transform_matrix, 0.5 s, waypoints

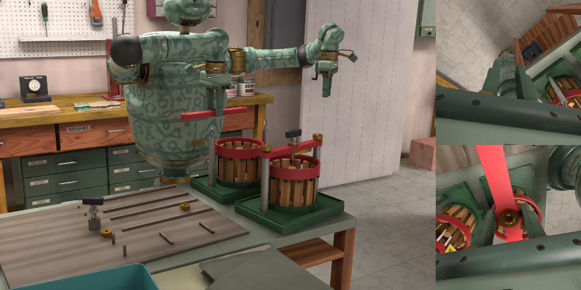R 371 -99 282, 0 -1 -100, -99 10 0, 42. L 433 380 301, -1 0 -100, 41 -91 0, 24. Base. Camera 1511 -1031 570, -74 62 -26, 64 77 1
right matrix: -0.104 -0.995 -0.004 0.371 -0.995 0.104 -0.010 -0.099 0.011 0.003 -1.000 0.282; gripper: 0.042
left matrix: 0.914 0.406 -0.008 0.433 0.406 -0.914 0.001 0.380 -0.006 -0.004 -1.000 0.301; gripper: 0.024
base: 0.000 0.000 0.000

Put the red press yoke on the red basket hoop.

right matrix: -0.110 -0.994 0.001 0.386 -0.994 0.110 0.002 -0.006 -0.002 0.000 -1.000 0.265; gripper: 0.032
left matrix: 0.914 0.406 -0.007 0.432 0.406 -0.914 0.000 0.380 -0.007 -0.003 -1.000 0.301
